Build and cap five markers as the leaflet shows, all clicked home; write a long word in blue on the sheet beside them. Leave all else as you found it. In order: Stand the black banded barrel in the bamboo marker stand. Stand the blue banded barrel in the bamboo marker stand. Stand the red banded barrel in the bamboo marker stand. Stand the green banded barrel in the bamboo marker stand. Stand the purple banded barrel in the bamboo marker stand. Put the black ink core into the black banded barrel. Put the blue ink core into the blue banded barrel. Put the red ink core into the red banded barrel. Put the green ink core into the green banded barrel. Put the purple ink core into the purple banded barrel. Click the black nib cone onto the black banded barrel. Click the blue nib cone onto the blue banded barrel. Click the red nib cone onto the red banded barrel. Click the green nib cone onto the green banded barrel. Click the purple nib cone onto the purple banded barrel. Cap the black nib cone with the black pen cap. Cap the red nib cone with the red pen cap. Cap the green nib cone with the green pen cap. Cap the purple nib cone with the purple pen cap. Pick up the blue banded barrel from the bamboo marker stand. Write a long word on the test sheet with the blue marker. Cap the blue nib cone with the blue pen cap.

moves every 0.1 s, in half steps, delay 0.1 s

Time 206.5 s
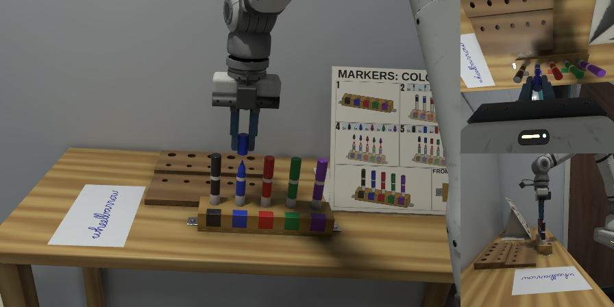C524 R508574419500600500600500499018e535478339

R499502502
hold
R500500500
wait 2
R503510499
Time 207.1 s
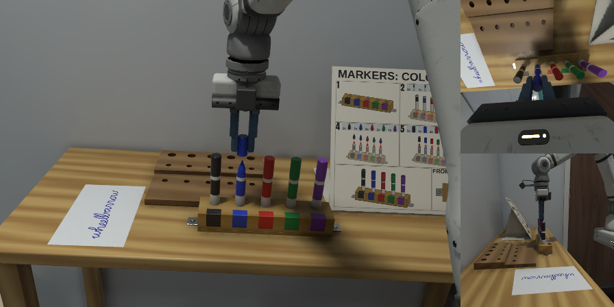C524 R508574419500600500600500499018e535478339

R503522499
R503532499
R501534498
R500528500
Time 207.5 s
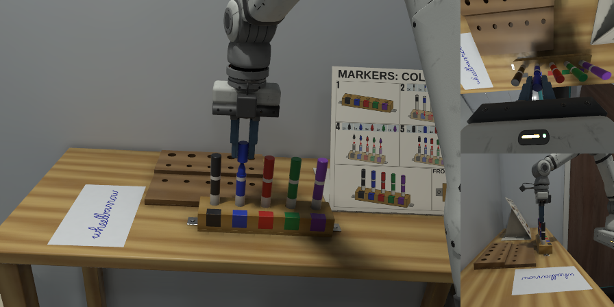C524 R508578419500600500600500499018e535479341

R500522500
R500518500
R501516498
R501514498
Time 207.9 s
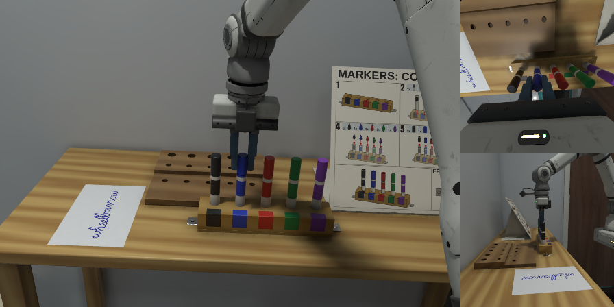C524 R508584419500600500600500499018e534481343

R500520500
hold
hold
R501510498
